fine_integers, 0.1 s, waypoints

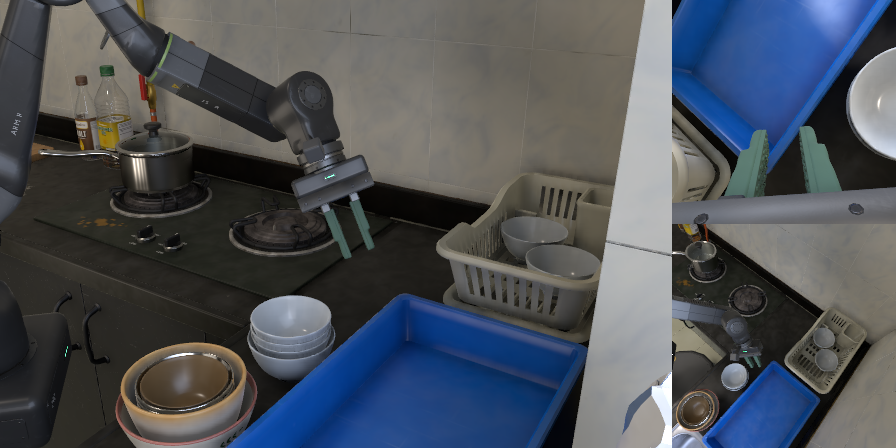R 632 -98 187, 27 -43 -86, -94 6 -33, 24. Camera 418 -976 618, 19 90 -40, 98 -21 -1
63155,-9838,18669,19391,-22254,8051,2441

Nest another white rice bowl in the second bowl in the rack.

60215,-9790,17796,18478,-22743,7935,2441
